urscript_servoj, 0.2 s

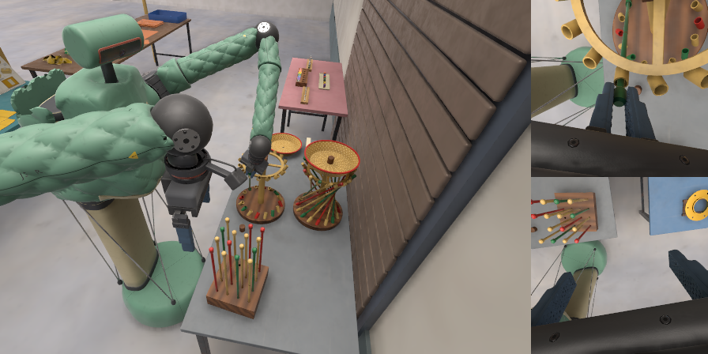R joints 19 117 2 117 123 -97 25, 496 -550 1447, 0 0 -100, 0 -100 0, 110. L joints 116 21 -129 124 -70 70 -27, 534 59 1049, -20 28 -94, 89 -34 -30, 15. Torso joints 783. Base. Camera 631 -890 1868, -2 75 -66, 100 8 5
servoj([0.3285, 2.0391, 0.0427, 2.0391, 2.1463, -1.6949, 0.4370]) # right
rq_move(0) # right
servoj([2.0312, 0.3689, -2.2487, 2.1557, -1.2217, 1.2285, -0.4789]) # left
rq_move(221) # left
set_torso([0.783])
set_base([0.000, 0.000, 0.0000])

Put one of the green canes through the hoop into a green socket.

servoj([0.3350, 2.0363, 0.0376, 2.0383, 2.1445, -1.6979, 0.4347]) # right
servoj([2.0228, 0.3709, -2.2515, 2.1581, -1.2338, 1.2292, -0.4715]) # left
rq_move(191) # left
set_base([0.000, 0.000, 0.0001])
